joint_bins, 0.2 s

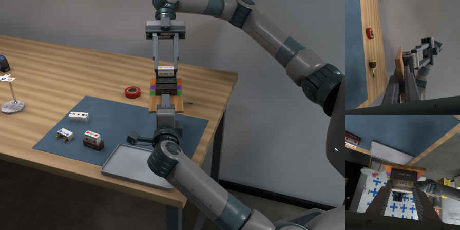R joints -25 106 41 89 152 -75 120, 554 -420 222, 28 77 -57, -94 34 0, 49. L joints 73 -5 -52 64 128 -58 29, 595 -314 173, -35 -94 0, 0 0 100, 9. Torso joints 447. Camera 909 549 761, -30 -76 -57, -93 36 0

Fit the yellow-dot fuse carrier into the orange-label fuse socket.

128 127 128 129 128 129 127 168 128 128 128 128 128 128 128 0 128
